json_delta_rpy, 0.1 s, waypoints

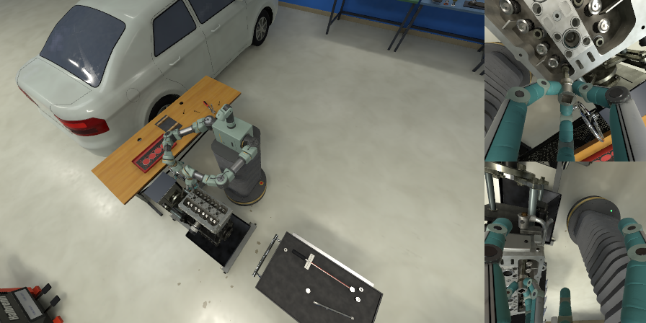R 468 -237 1025, -13 8 -99, -96 24 14, 142, tips 0 -82 147, 71 41 147, -71 41 147. L 524 -89 984, 18 -3 -98, 98 -9 18, 16, tips 0 18 145, 14 -6 145, -14 -6 145. Base. Camera 743 726 2515, -36 -34 -87, -57 82 -9

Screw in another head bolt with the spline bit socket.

{"right": {"position": {"x": 0.3, "y": -0.2, "z": 0.7}, "rotation": {"roll": -0.2, "pitch": -0.1, "yaw": 0.1}, "thumb": {"thumb_x": 0.0, "thumb_y": 0.9, "thumb_z": 0.6}, "index": {"index_x": -0.5, "index_y": -0.2, "index_z": 0.0}, "middle": {"middle_x": 0.5, "middle_y": -0.3, "middle_z": 0.0}}, "left": {"position": {"x": 1.7, "y": 1.4, "z": -0.1}, "rotation": {"roll": 0.9, "pitch": -0.1, "yaw": -4.7}, "grip": 0.01, "thumb": {"thumb_x": 0.0, "thumb_y": -29.1, "thumb_z": -19.0}, "index": {"index_x": -20.1, "index_y": 20.9, "index_z": -17.2}, "middle": {"middle_x": 19.3, "middle_y": 19.7, "middle_z": -16.2}}, "base": {"forward": -0.4, "left": -0.2, "turn_left": 0.0}}
